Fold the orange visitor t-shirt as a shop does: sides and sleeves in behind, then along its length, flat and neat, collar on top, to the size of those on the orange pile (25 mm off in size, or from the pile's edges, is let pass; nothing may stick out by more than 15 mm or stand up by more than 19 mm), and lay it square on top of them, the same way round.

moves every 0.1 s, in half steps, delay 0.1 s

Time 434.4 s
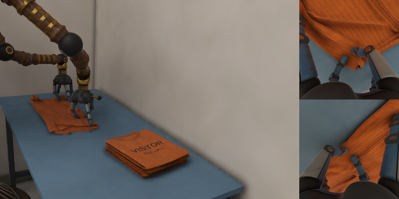C517 R406667679496600508416501446022t500479679i644500660m500521679r354500657e412544583 L355666757505600493416500446022t500521679i646500657m500480679r354500657e291575679

L489500511
L490500509
L488500508
L488500510502498501500
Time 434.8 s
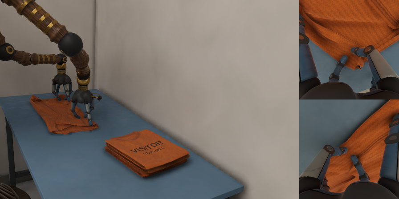C517 R406667679496600508416501446022t500479679i644500660m500521679r354500657e412544583 L353666759505600493416500446022t500521679i646500657m500480679r354500657e291575680

L490500509
L492500505500500500500m499499500
Rt500498501m500506503 L495500502
hold
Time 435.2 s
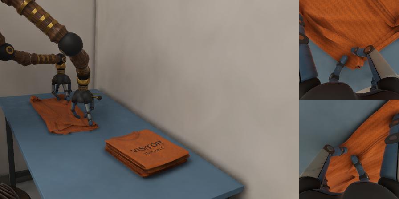C517 R406667679496600508416501446022t500479679i644500660m500521679r354500657e412544583 L351666761505600493416500446022t500521679i646500657m500480679r354500657e291575680

Lt500500499
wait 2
L497500501
Rm500505503 L493500506502500501500t500500501
L489500511
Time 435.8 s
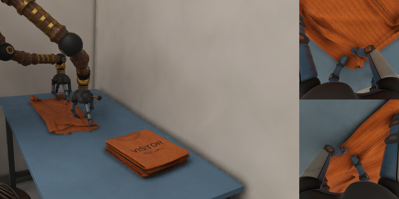C517 R406667679496600508416501446022t500479679i644500660m500521679r354500657e412544583 L351667761505600493416500446022t500521678i646500657m500479679r354500657e291575681

L489502513502500501500m499499501
L491500514
L489500513502500501500
L488500515503500503500
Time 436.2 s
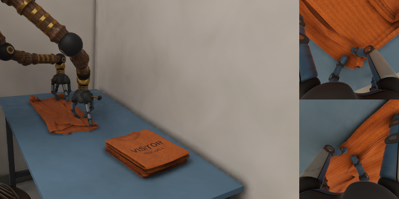C517 R406667679496600508416500446022t500479679i644500660m500520679r354500657e412544583 L350667764504600494416501446022t500521679i646500657m500479679r354500657e291575682

L488500515
L488502515502500501500m498500500
Rm501506503 L488502515502500501500
L488500515
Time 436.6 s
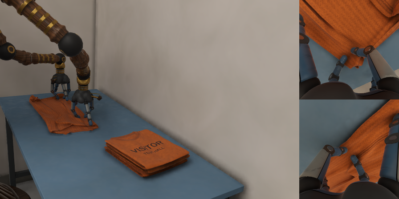C517 R406667679496600508416500446022t500479679i644500660m499520679r354500657e412544583 L348667767503600496416500446022t500521679i646500657m502479679r354500657e291575683

Rt500499500 L485500516504500501500m496500500
L485502516m496499500
L485502516t500500499m497499500
L487500517501500503500t500501500
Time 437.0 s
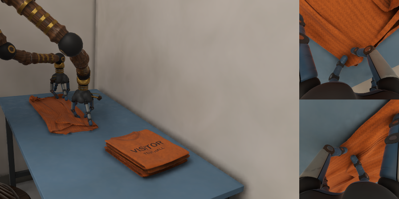C517 R406667679495600508416500446022t500479679i644500660m499521679r354500657e412544583 L346667770502600497416500446021t500520679i646500657m501480679r354500657e291575684

Rm502506502 L487500517m496499501
R499506497t500499501m503506502 L487500518502500501500
L484502520
Rm504506502 L485502518504500501500m495497501
